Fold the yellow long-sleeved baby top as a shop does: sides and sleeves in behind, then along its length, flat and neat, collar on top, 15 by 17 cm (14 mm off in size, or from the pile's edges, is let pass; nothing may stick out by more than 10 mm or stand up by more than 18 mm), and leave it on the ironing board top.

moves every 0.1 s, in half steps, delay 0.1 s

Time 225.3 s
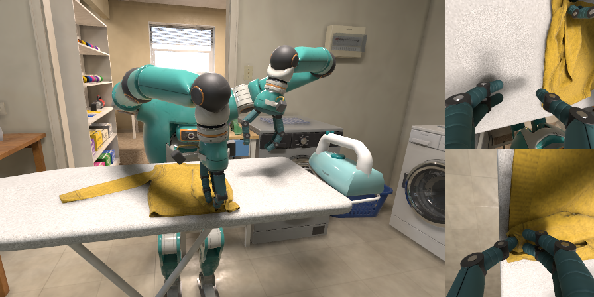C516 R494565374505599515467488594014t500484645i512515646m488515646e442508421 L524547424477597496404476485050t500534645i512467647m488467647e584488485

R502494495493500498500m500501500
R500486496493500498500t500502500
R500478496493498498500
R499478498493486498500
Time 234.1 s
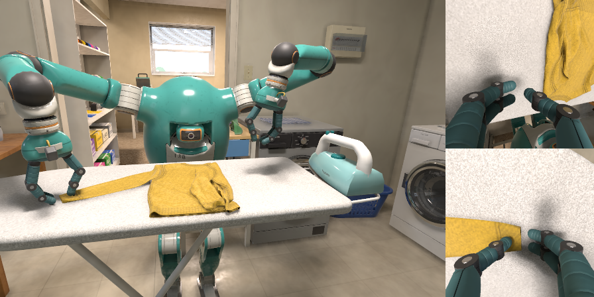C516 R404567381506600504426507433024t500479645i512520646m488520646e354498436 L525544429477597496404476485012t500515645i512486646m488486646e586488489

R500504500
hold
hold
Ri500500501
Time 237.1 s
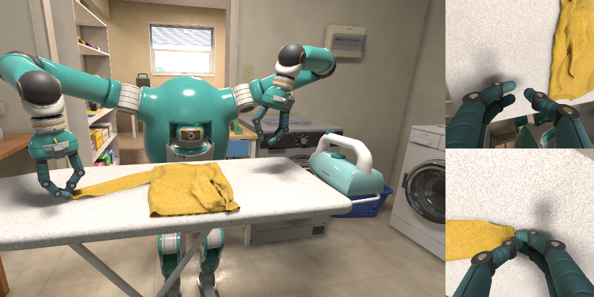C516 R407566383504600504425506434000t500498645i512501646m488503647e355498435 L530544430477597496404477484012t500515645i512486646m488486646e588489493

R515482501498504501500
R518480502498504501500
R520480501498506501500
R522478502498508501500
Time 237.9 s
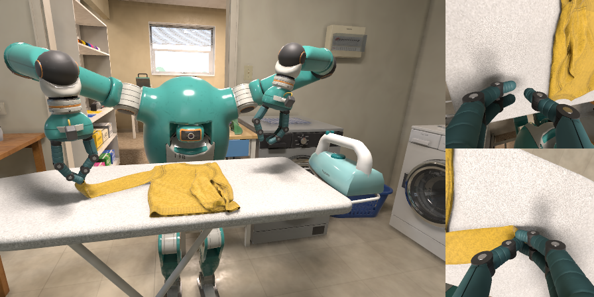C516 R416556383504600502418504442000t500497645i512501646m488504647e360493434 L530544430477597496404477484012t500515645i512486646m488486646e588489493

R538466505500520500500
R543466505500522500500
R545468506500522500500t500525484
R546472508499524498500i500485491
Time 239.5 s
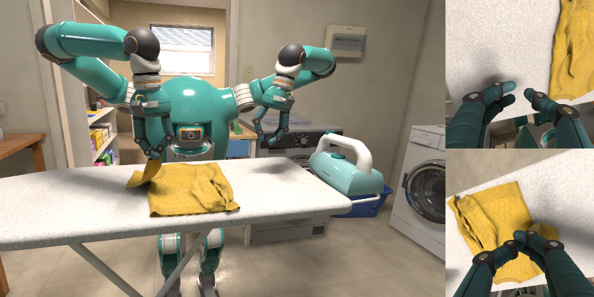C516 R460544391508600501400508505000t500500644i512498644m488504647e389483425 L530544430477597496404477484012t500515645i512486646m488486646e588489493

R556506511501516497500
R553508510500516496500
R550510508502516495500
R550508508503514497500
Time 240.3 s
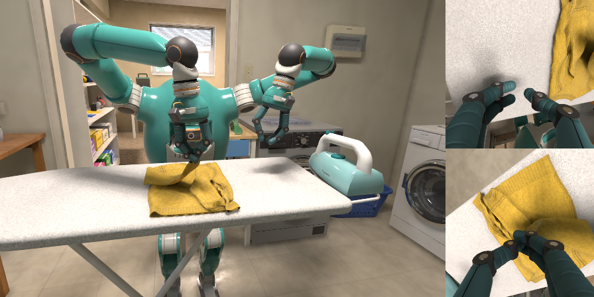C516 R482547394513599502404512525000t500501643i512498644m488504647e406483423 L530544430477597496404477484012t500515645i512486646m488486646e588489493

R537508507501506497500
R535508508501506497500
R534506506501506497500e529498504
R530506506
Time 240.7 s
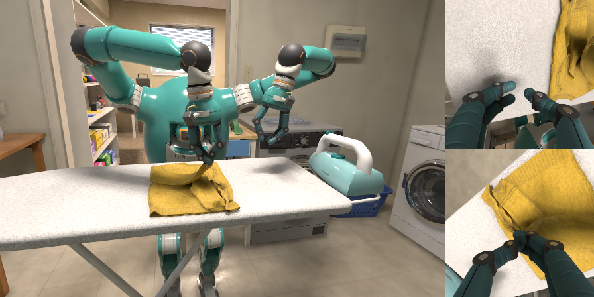C516 R490549396515599503406513530000t500501643i512498644m488504647e412484422 L530544430477597496404477484012t500515645i512486646m488486646e588489493

R529504508499504498500
R528504506
R526504505501502497500
R523506504
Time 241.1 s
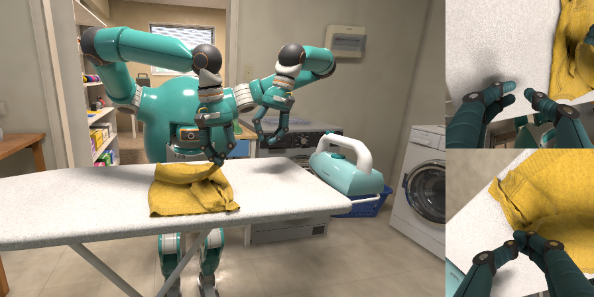C516 R496550398516599502407514533000t500501643i512498644m488504647e418484423 L530544430477597496404477484012t500515645i512486646m488486646e588489493

R521506505502502499500
R517504506500502500500
R515502505
R509500501499500498500
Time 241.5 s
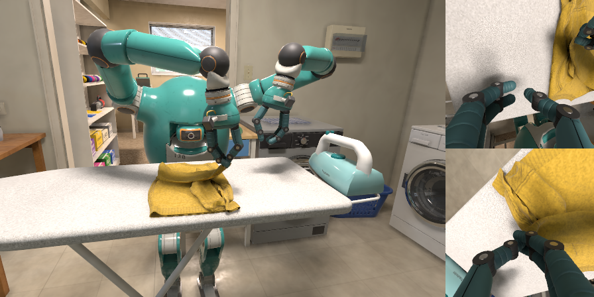C516 R501551399517599503407515534000t500501643i512498644m488504647e422485423 L530544430477597496404477484012t500515645i512486646m488486646e588489493

hold
hold
hold
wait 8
R509504501499502503500
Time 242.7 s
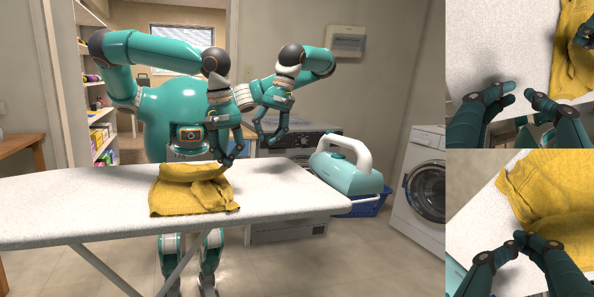C516 R502551399517598503407515534000t500501643i512498644m488504647e422485423 L530544430477597496404476484012t500515645i512486646m488486646e588489493

R520510501498502505500
R527512503497500508500
R529514502495502510500
R530516501495502508500
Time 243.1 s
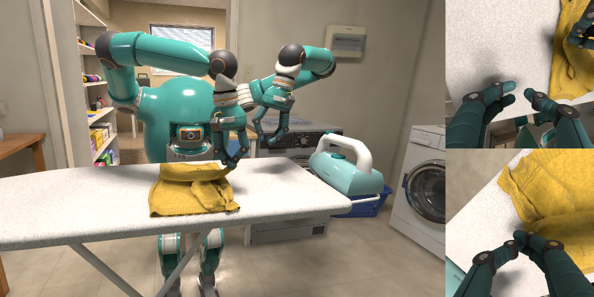C516 R505553399514599501407513534000t500501643i512498644m488504647e428486424 L530544430477597496404477484012t500515645i512486646m488486646e588489493

R530518501497502508500
R529520502498502505500
R529520502497500503500
R524522501
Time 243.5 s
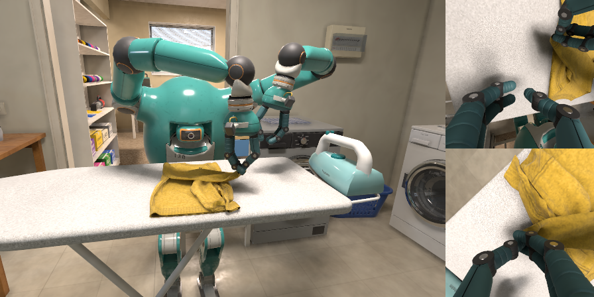C516 R512557399508600499407508536000t500501643i512498644m488504647e437489426 L530544430477597496404477484012t500515645i512486646m488486646e588489493

R522524502
R520524503
R519522504
R514520503
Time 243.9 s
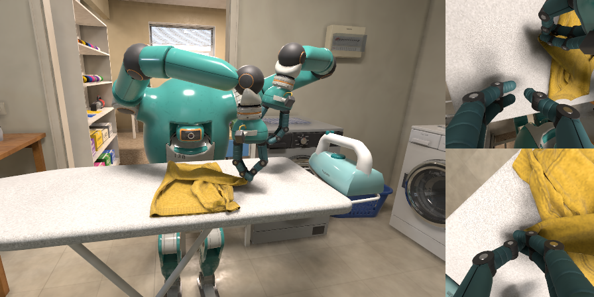C516 R517561400507600498407508535000t500501643i512498644m488504647e443493427 L530544430477597496404477484012t500515645i512486646m488486646e588489493

R511520502
R510520503
R507516502
R504508500
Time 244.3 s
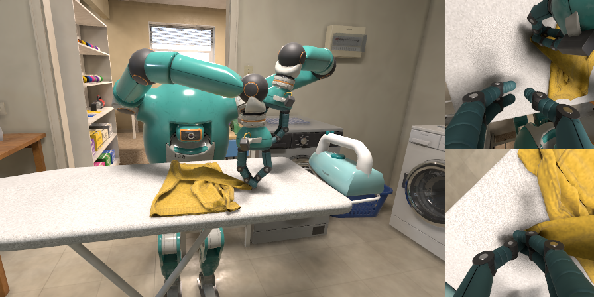C516 R519566401508600498407508535000t500501643i512498644m488504647e446496427 L530544430477597496404477484012t500515645i512486646m488486646e588489493

hold
hold
R502498499t500521486i500486491m500479488 Lt500504500i500495500m500495500
R504498499t500512492i500494495m500488492 Lt500508500i500492500m500492500
R506498498t500493499i500509500m500504497
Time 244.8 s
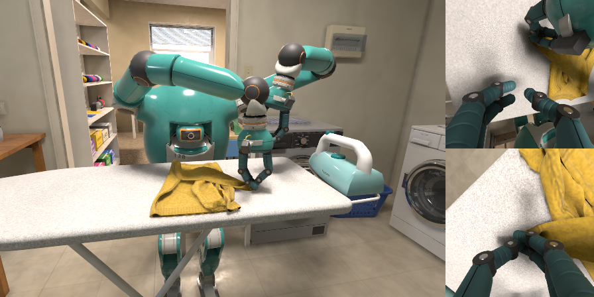C516 R520567400508600498407508535000t500501643i512498644m488504647e446497427 L530544430477597496404476484014t500516645i512485646m488485646e588489493

R506498498t500482501i500519502m500514499
R507498497t500479503m500517501
R507498497t500481504i500515503m500514502
R506496498t500491502m500506501
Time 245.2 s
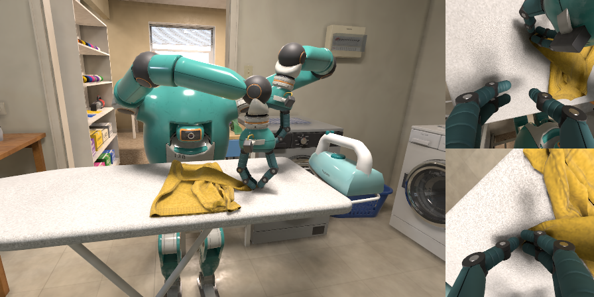C516 R521566400508600498407508535010t500487644i512513646m488514646e448498428 L530544430477597496404476484027t500523645i512479646m488478646e588489493

R504492499t500497500
R504484499
R504476499t500501500
R501470497500496500500
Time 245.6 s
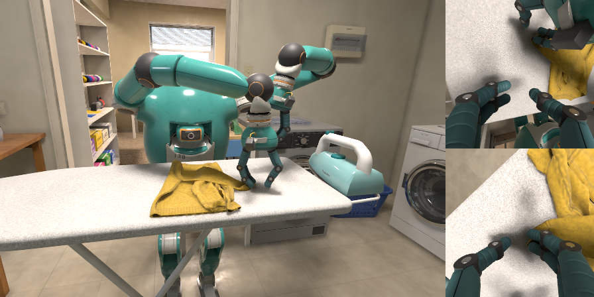C516 R522564400508600498407508535024t500478645i512519647m488520647e449498429 L530544430477597496404476484028t500523645i512478647m488478646e588489493

R499468498501492497500
R494466496501490497500
R491466493499490498500
R488466492499490498500
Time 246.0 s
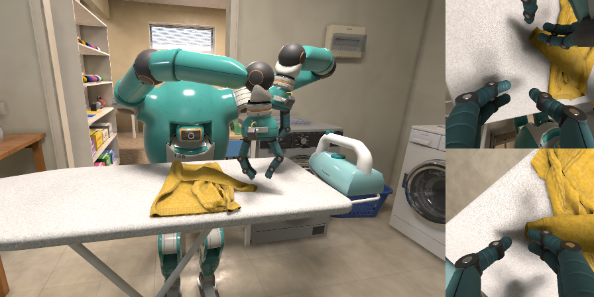C516 R522558399509600498405509531024t500479646i512519647m488520647e448495429 L530544430477597496404476484028t500523645i512478647m488478646e588489493

R484468491501488497500
R474476489501488497500
R464486484501490497500e462480489 L499500498500502500500
R446490478499490496500 L498504490500508500500
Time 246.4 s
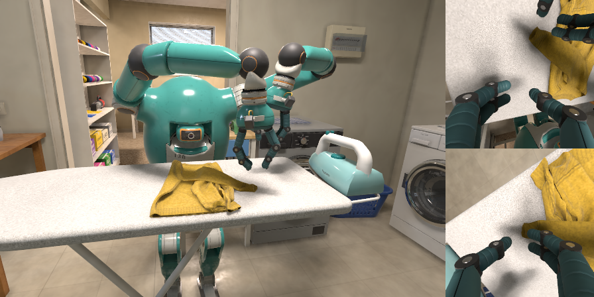C516 R518551397511599499403510523024t500479646i512519647m488520647e444492428 L530544430477597496404476484028t500523645i512478647m488478646e588489493

R429490472499490496500 L495506482499512498500
R414490465501488497500 L493508477499514498500
R404492462501488497500 L491508471499516498500
R401496461501490497500 L490510469499516498500
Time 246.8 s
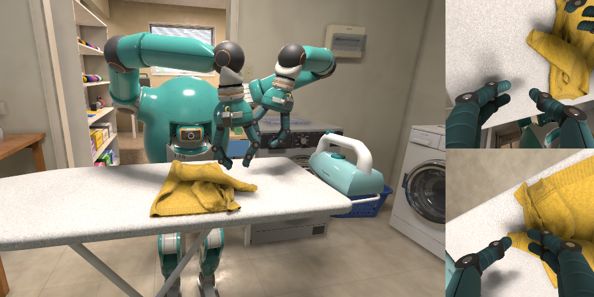C516 R504549391513599500402513515024t500479646i512519647m488520647e429488423 L530545427477597498403477492028t500523645i512478647m488478646e587489489

R406496461501490497500 L490512468499516498500
R418498465499490498500 L491512465499516498500
R428500470499490498500 L490512463499514498500
R438506472499488498500e452504497 L490512463500514500500
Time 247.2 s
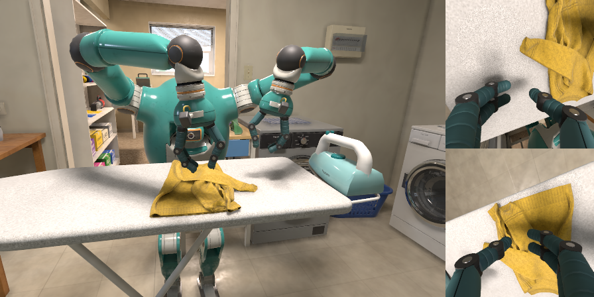C516 R484548383515599501401515507024t500479646i512519647m488520647e411488420 L528547420478598501402478504028t500523645i512478647m488478646e583489481

R444510472499488498500e459506499 L490512463500516500500
R452516476499490498500e464512497 L490512463499516498500
R455520477501490497500e466516496 L489512461499516498500
R459522477500490496500 L490512463499516498500
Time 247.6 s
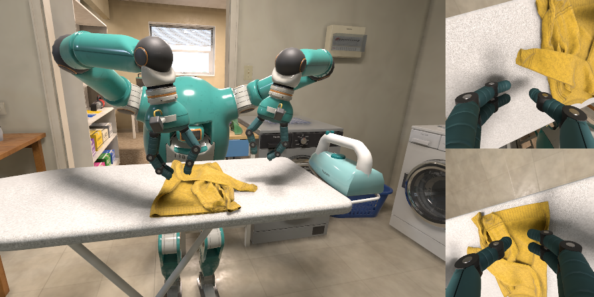C516 R472550377517599501401517499024t500479646i512519647m488520647e401490419 L526550412479598503403479515028t500523645i512478647m488478646e578491473

R464522479499490496500 L491512465500514500500
R469524482499490498500 L490510469500514500500
R475522484499488498500 L492510473500516500500
R477520485499490496500 L493508475499516498500
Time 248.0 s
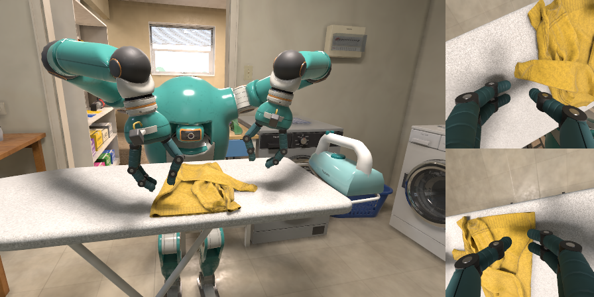C516 R464555373519598503402519491024t500479646i512519647m488520647e395493418 L524553405480598506406479526028t500523645i512478647m488478646e573493466

R483518489499490496500 L494508479499514498500
R491512493 L496504489500508500500
R497504497
hold
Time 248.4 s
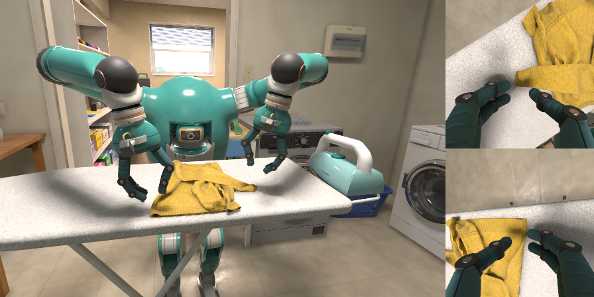C516 R460559370521598503403521485024t500479646i512519647m488520647e392496418 L522554401482598508408480535028t500523645i512478647m488478646e569495462

hold
R502506499500500504500 L496510501498502494500e496492501
R501512497497500510500 L491522504495504491500
R504516499499500513500 L487530505494504490500
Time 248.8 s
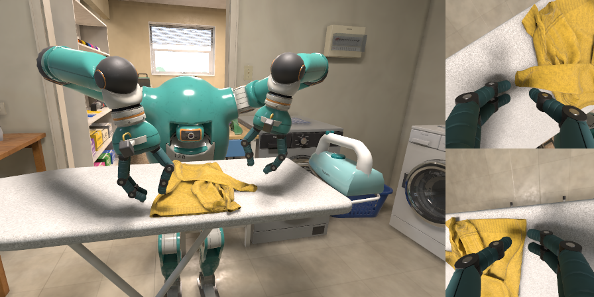C516 R460559370520598503403521485024t500479646i512519647m488520647e393496417 L522554401482598508408480535028t500523645i512478647m488478646e569494462

R504518499499500513500 L487532505496502489500
R503520497498500511500 L487532505496502489500
R501520497497500510500 L489532504496502491500
R500518500498500507500 L493530505498502494500
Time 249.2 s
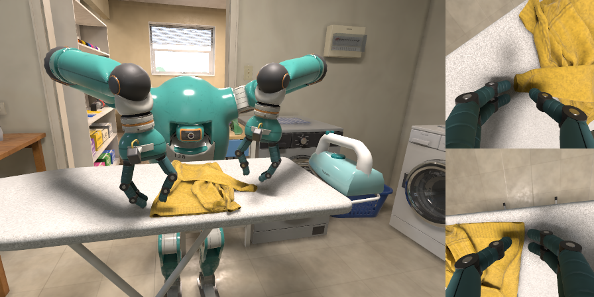C516 R461563370510599502402511484024t500479646i512519647m488520647e398497417 L520561402491600504408490538028t500523645i512478647m488478646e567494460

R501516502 L498526501
R501516502 L500522500499500498500
R500514500 L500518500
R499510498 L500512500
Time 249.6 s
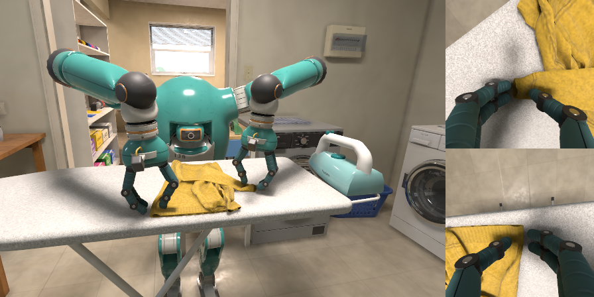C516 R461567370507600501402507484024t500479646i512519647m488520647e399498416 L519567402494600503408493539028t500523645i512478647m488478646e567496459

R500508500 L500508500
L500506500
Ri500501500
hold
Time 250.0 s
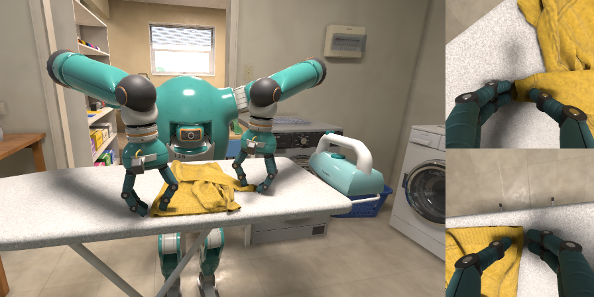C516 R460568370507600501402507484023t500479646i512519646m488520646e399498416 L519569402494600503408494539028t500523645i512478646m488478646e567496459

hold
R502506499t500505500i500496501m500496501 L498504501t500495500i500504500m500504500
R504506500
R506506500500500500500t500505500m500495500 L496504501t500495500i500504500
R507506502t500505500i500495500m500494500 L496504501t500495500i500504500m500504500
R507506502t500505500i500495500m500495500 L496502501t500495500i500504501
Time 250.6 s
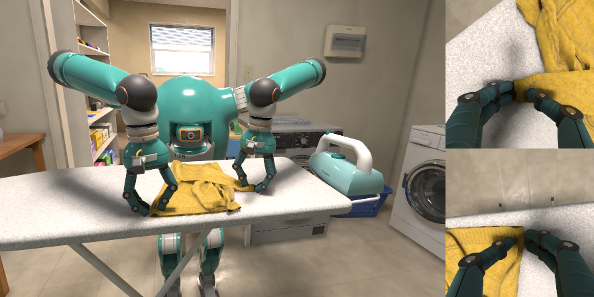C516 R461568370507600501401507484016t500484646i512516647m488517647e400498416 L518569402494600503408494539020t500518645i512482646m488481646e567496459

R506506500t500506500i500495500m500495500 L496502501t500495500i500504501m500504501
R506506500t500506500i500495500m500495500 L496502501t500495500i500504500m500504500
R504506500t500506500i500495500m500495500 L494504502t500495500i500505500m500504500
R503506501t500506500i500495500m500495500 Lt500495500i500505500m500505500
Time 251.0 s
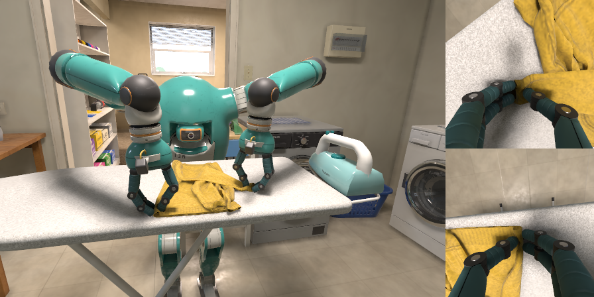C516 R462568370507600501401507484004t500490646i512511647m488511647e401498416 L518569403494600502408494539010t500513646i512486647m488485647e567496459

R502506499t500506500i500495500m500495500 L496504501t500495500i500505500
Rt500500499i500495500m500494500 Lt500494500i500505500m500505500
Ri500494500m500494500 Lt500494500i500505500m500505500
Rt500503499i500498499m500497499 Lt500499500i500506500m500505500
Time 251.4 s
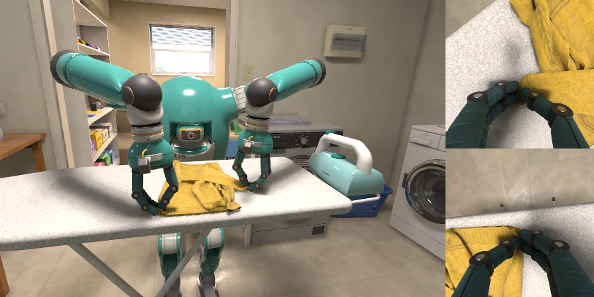C516 R463568370507600501402507484000t500493647i512507647m488507648e401499416 L517569403494600503408493539000t500508646i512491647m488490647e566496458

Rt500514494i500492495m500492495 Lt500500499i500506499m500506500
R502506499t500524488i500485491m500485491 Li500508499m500506500
Rt500530482i500479488m500479488 Lm500507499
Lt500488495i500509496m500508496
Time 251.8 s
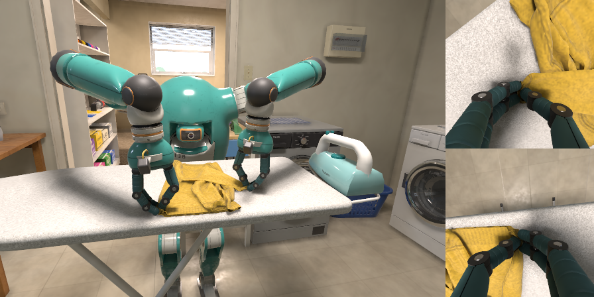C516 R463568370507600501402507484000t500493646i512505647m488505647e401499416 L517569403494600503408493539000t500509646i512495648m488495648e567496459

Lt500477488i500516491m500515491
Rt500527483 Lt500469482i500522487m500520488
Lm500520488
hold
